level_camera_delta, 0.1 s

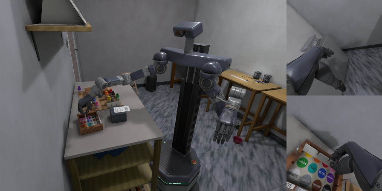R -386 592 910, -9 100 -3, -89 -9 -45, 0, tips 15 41 123, 24 52 125, 7 52 125, -10 43 56, -22 42 51. L 393 508 612, -12 98 -16, 58 20 79, 96, tips 15 12 123, 21 -106 124, 4 -106 125, -13 -107 122, -28 -104 102. Base. Camera 680, 1 44 90, 100 -3 0

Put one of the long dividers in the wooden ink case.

R500506501501499504500t505536478i495480490m498482488r500499500l500500500 L500500500 B500500500
